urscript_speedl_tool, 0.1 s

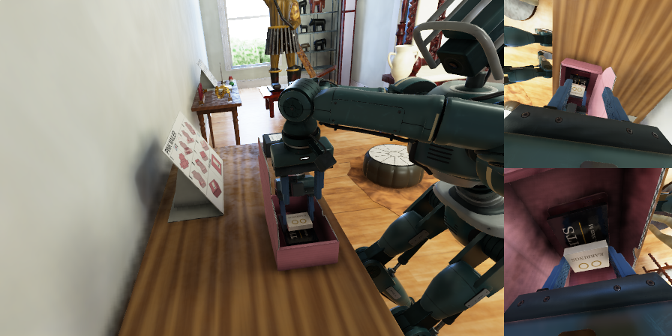R 89 533 670, 3 94 -33, 99 0 10, 69. L 77 342 506, 3 99 11, -99 4 -10, 57. Base. Camera 1379, -4 47 88, 100 8 0

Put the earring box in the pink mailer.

speedl(in_tool([0.015, 0.000, 0.042, 0.00, 0.00, 0.00]), a=5) # right
rq_move(101) # right
speedl(in_tool([0.000, 0.000, 0.000, 0.00, 0.00, 0.00]), a=5) # left
rq_move(131) # left
set_base([0.000, 0.000, 0.00])
